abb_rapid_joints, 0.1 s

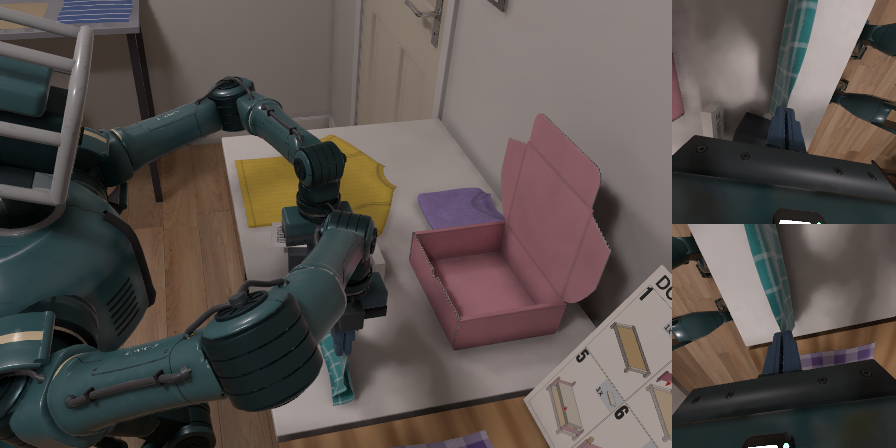R joints 127 25 -123 104 -60 70 -27, 429 -102 110, 0 -1 -100, 100 0 0, 2. L joints 98 28 -86 102 99 -96 -16, 427 72 112, -1 0 -100, -100 1 1, 2. Torso joints 253. Base. Camera 249 -710 830, 20 76 -61, 97 -23 3
T_ROB_R: MoveAbsJ [127.2,25.4,-123.2,104.0,-59.6,70.3,-26.6], vmax, fine, tool0;
T_ROB_R: g_MoveTo 1.9;
T_ROB_L: MoveAbsJ [97.5,27.6,-85.9,101.6,98.7,-95.9,-15.6], vmax, fine, tool0;
T_ROB_L: g_MoveTo 1.8;
Set_torso [252.6];
Set_base [0.0,0.0,0.0];

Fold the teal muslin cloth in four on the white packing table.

T_ROB_R: MoveAbsJ [126.6,25.4,-123.6,104.6,-60.3,69.5,-26.0], vmax, fine, tool0;
T_ROB_R: g_MoveTo 0.0;
T_ROB_L: MoveAbsJ [96.9,27.7,-86.3,102.2,98.0,-95.3,-15.2], vmax, fine, tool0;
T_ROB_L: g_MoveTo 0.0;
